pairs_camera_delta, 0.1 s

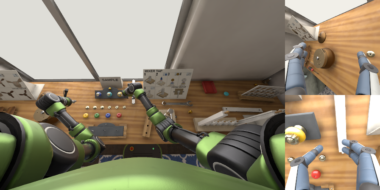R -122 21 936, 0 33 94, 100 -1 1, 48, tips 0 -33 146, 12 32 146, -12 32 147. L -589 30 760, -63 -10 77, 73 26 63, 126, tips 0 75 145, 12 -74 147, -12 -74 147. Base. Head 0 60. Camera 910, 0 -47 -88

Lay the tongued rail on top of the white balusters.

R: position x=+13 y=-33 z=+10 rotation rx=+3.7 ry=-0.6 rz=-0.2 grip=-1 thumb thumb_x=+0 thumb_y=+0 thumb_z=+0 index index_x=+0 index_y=-1 index_z=+1 middle middle_x=+0 middle_y=+0 middle_z=+0 | L: position x=+0 y=+0 z=+0 rotation rx=+0.0 ry=-0.1 rz=+0.0 | base forward=+0 left=+0 turn_left=+0.0
